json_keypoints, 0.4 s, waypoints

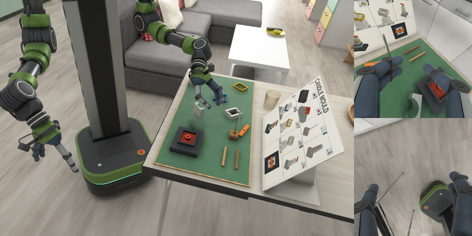R 599 -289 860, 13 -1 -99, -75 -66 -9, 126, tips 0 -75 146, 12 74 147, -12 74 147. L 595 296 931, 82 12 -57, 17 -98 4, 36, tips 0 27 145, 12 -26 147, -12 -26 147. Base. Camera 1228 -200 1518, -67 36 -65, 43 90 6
{"right": {"points": [583.9, -287.4, 979.2, 653.9, -240.3, 866.9, 545.0, -336.8, 853.6], "thumb": [0.0, -74.9, 145.6], "index": [11.5, 73.6, 146.7], "middle": [-11.5, 73.6, 146.7]}, "left": {"points": [496.8, 282.1, 998.7, 599.5, 268.7, 932.0, 589.8, 324.2, 929.7], "thumb": [0.0, 27.2, 145.4], "index": [11.5, -26.1, 146.6], "middle": [-11.5, -26.5, 146.6]}, "base": [0.0, 0.0, 0.000]}

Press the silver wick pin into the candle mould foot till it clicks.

{"right": {"points": [583.9, -287.4, 979.1, 654.0, -240.4, 866.8, 545.0, -336.9, 853.5]}, "left": {"points": [469.2, 359.2, 911.6, 590.6, 340.5, 899.5, 585.7, 398.0, 899.1], "thumb": [0.0, 27.4, 145.3], "index": [11.5, -26.5, 146.5], "middle": [-11.5, -26.9, 146.5]}}
